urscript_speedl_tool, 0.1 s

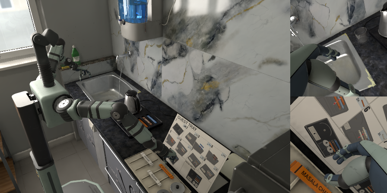R 118 1031 985, 0 100 -1, 85 1 53, 32, tips 12 17 104, 20 61 105, 5 62 105, -8 34 55. L -528 833 1756, 25 93 -26, -73 1 -68, 80, tips 12 7 104, 20 -86 105, 5 -86 105, -9 -34 55. Base. Camera 1928, -1 50 86, 100 3 0

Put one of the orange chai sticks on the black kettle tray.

speedl(in_tool([-0.057, -0.006, 0.013, 0.02, -0.03, 0.03]), a=5) # right
rq_move(153) # right
set_thumb([0.000, 0.000, 0.000]) # right
set_index([0.000, 0.000, 0.000]) # right
set_middle([0.000, 0.000, 0.000]) # right
set_ring([0.000, 0.000, 0.000]) # right
speedl(in_tool([0.000, 0.000, 0.000, 0.00, 0.00, 0.00]), a=5) # left
rq_move(2) # left
set_thumb([0.000, 0.000, 0.000]) # left
set_index([0.000, 0.000, 0.000]) # left
set_middle([0.000, 0.000, 0.000]) # left
set_ring([0.000, 0.000, 0.000]) # left
set_base([0.000, 0.000, 0.00])
